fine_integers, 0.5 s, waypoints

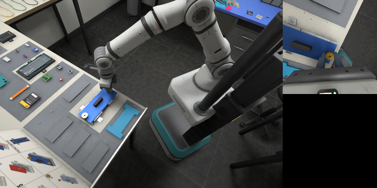R 222 561 40, 0 0 -100, 83 -56 0, 26. Base. Camera -217 654 700, 44 -30 -85, -46 -88 7
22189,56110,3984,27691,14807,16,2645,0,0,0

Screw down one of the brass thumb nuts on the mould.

22216,56211,3957,31352,-1678,2,43,7,1,0
